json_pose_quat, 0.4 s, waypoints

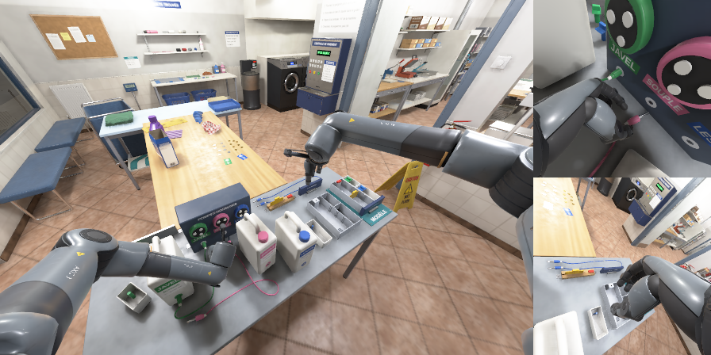R 656 -131 1267, 0 -1 -100, 97 -23 0, 34, tips 17 22 124, 26 72 124, 6 72 124, -13 40 67. L 558 211 928, 64 -27 -72, 11 -90 43, 17, tips 16 -23 124, 26 -70 125, 6 -43 75, -13 -40 67. Base. Camera 136 4 1687, 77 3 -63, 4 -100 0
{"right": {"position": [0.656, -0.131, 1.267], "rotation": [0.001, 0.785, 0.619, -0.004], "gripper": 0.034, "thumb": [0.017, 0.022, 0.124], "index": [0.026, 0.072, 0.124], "middle": [0.006, 0.072, 0.124], "ring": [-0.013, 0.040, 0.067]}, "left": {"position": [0.558, 0.211, 0.928], "rotation": [0.190, 0.919, 0.127, 0.321], "gripper": 0.017, "thumb": [0.016, -0.023, 0.124], "index": [0.026, -0.070, 0.125], "middle": [0.006, -0.043, 0.075], "ring": [-0.013, -0.040, 0.067]}, "base": [0.000, 0.000, 0.000]}

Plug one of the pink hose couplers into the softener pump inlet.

{"right": {"position": [0.656, -0.130, 1.268], "thumb": [0.017, 0.021, 0.123], "index": [0.026, 0.073, 0.124], "ring": [-0.013, 0.041, 0.065]}, "left": {"position": [0.561, 0.210, 0.927], "rotation": [0.160, 0.927, 0.050, 0.335], "index": [0.025, -0.070, 0.125], "middle": [0.006, -0.044, 0.074]}}
